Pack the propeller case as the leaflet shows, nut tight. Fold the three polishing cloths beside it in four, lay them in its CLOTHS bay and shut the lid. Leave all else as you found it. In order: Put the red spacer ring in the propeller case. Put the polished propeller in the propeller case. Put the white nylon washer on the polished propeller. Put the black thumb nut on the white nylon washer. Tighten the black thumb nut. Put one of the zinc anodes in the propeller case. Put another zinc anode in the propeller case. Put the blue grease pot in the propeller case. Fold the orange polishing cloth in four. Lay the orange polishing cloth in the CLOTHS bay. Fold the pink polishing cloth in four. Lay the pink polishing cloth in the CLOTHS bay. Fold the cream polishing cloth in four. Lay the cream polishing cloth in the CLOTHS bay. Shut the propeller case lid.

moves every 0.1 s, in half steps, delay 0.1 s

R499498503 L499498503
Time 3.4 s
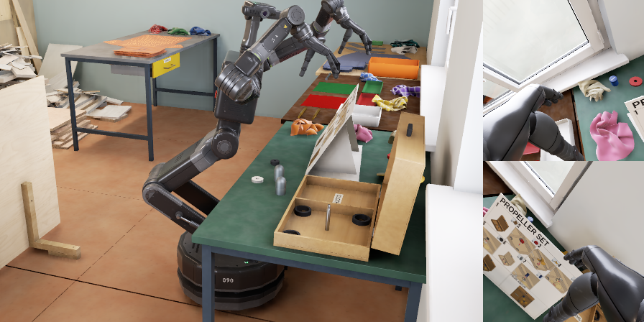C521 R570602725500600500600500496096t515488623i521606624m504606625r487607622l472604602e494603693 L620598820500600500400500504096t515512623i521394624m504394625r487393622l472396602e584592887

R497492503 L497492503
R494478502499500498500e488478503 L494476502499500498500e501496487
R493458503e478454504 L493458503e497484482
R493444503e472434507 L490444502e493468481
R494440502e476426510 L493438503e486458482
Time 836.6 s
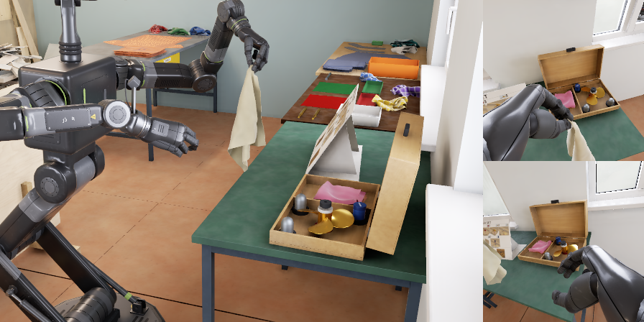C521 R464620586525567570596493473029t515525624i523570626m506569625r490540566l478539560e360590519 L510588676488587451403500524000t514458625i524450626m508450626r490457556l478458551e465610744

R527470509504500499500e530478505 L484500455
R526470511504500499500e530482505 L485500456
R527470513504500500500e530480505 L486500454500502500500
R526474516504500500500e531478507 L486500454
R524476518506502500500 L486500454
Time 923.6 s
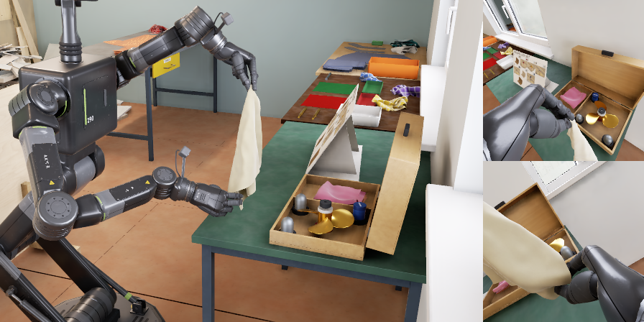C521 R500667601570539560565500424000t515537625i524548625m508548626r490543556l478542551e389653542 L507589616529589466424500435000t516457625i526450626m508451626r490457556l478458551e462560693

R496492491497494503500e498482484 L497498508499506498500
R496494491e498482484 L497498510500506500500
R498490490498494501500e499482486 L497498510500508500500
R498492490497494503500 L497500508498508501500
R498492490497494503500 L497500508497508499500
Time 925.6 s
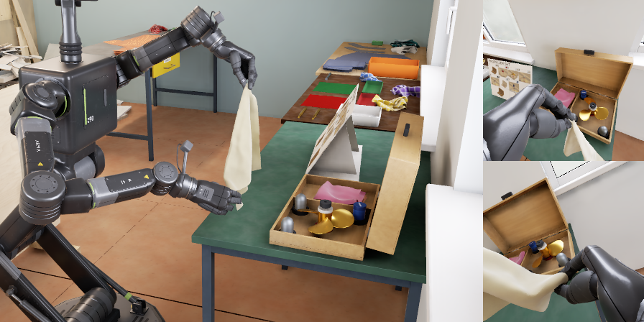C521 R499661590555550567577500436000t515537625i524548625m508548626r490543556l478542551e388635530 L505590621521588456410499456000t516457625i526450626m508450626r490457556l478458551e465563709

R498490490 L495500510498508501500e506514515
R499490492496494501500 L497498510500508500500
R498492494497494503500 L497498508500508500500
R499488492497494503500 L497496508499508498500
R497490493496494501500 L495498509497508499500
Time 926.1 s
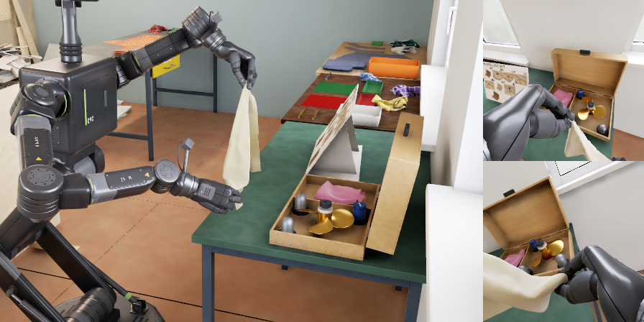C521 R499660588551553568580500440000t515537625i524548625m508548626r490543556l478542551e388630528 L504590622518587455408499462000t516457625i526450626m508450626r490457556l478458551e466565712

R497490493496494501500 L495498510497508499500
R499490492496494501500 L495498510498508501500
R499488492497496503500 L497498510500508500500
R500488494496494501500e502472493 L497500508500508500500
R498490494496494501500 L497500508499508498500
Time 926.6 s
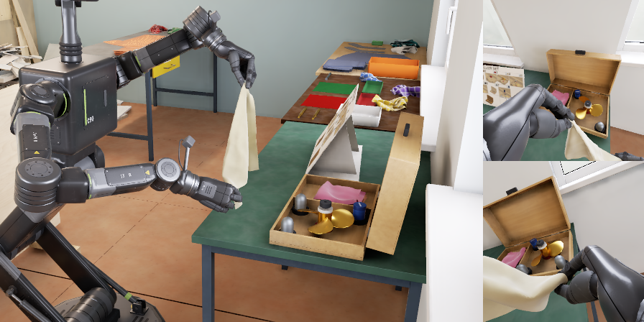C521 R498658585547555569583500444000t515537625i524548625m508548626r490543556l478542551e388625526 L504590624515586452405499468000t516457625i526450626m508450626r490457556l478458551e466567716

R499488492496494501500 L497498510497506499500
R497488493497496503500 L497500510498508501500
R497488493497494503500 L497498510498508501500
R497490493496494501500 L497498508498508501500
R499488492496494501500 L497498508497508499500
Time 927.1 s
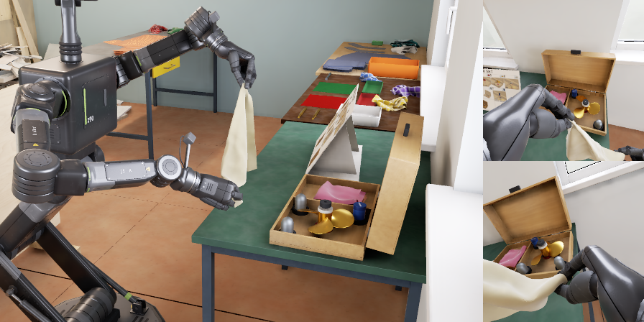C521 R498656583542558570586500448000t515537625i524548625m508548626r490543556l478542551e388619524 L503591625512586451403499475000t516457625i526450626m508450626r490457556l478458551e466568720

R500488494496494501500 L495498509499508498500
R500488494496494501500 L495498510499508498500
R498488494496494501500 L497498510500508500500
R498488494496494501500 L497500510498508501500
R498486494496494501500 L497500508498508501500
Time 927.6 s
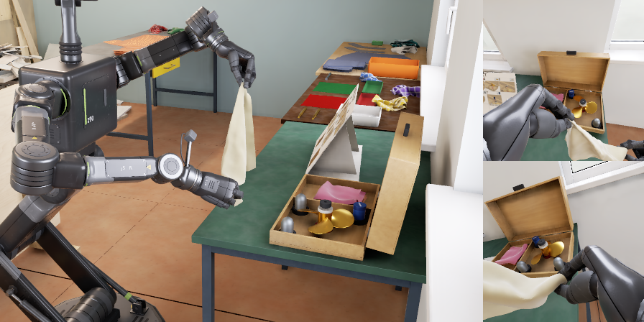C521 R498654580538561570588500453000t515537625i524548625m508548626r490543556l478542551e388614523 L503591627509586449402500482000t516457625i526450626m508450626r490457556l478458551e466570724

R498488494496496501500 L497498508497508499500
R500486494496496501500 L497498508499508498500
R500486494497494503500 L497498510500508500500
R500486494497494503500e506472500 L497498510498508501500
R499486496496494501500e506472500 L497498510498508501500
